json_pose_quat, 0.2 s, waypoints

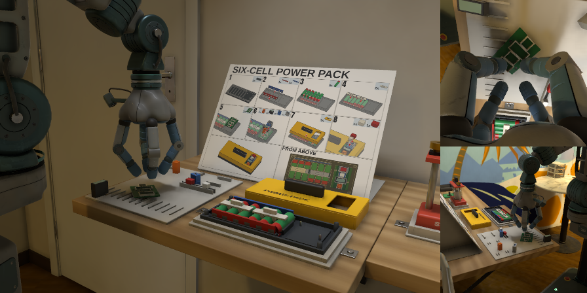R 440 -168 865, -4 -3 -100, 55 -84 1, 33, tips 0 -26 157, 26 0 158, 0 26 157, -26 0 157. Base. Camera -248 -485 1095, 94 23 -24, 24 -97 2
{"arm": {"position": [0.440, -0.168, 0.865], "rotation": [0.010, 0.958, 0.285, -0.023], "gripper": 0.033, "thumb": [0.000, -0.026, 0.157], "index": [0.026, 0.000, 0.158], "middle": [0.000, 0.026, 0.157], "ring": [-0.026, 0.000, 0.157]}, "base": [0.000, 0.000, 0.000]}

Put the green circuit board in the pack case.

{"arm": {"position": [0.446, -0.154, 0.860], "rotation": [-0.008, 0.957, 0.289, -0.015]}}
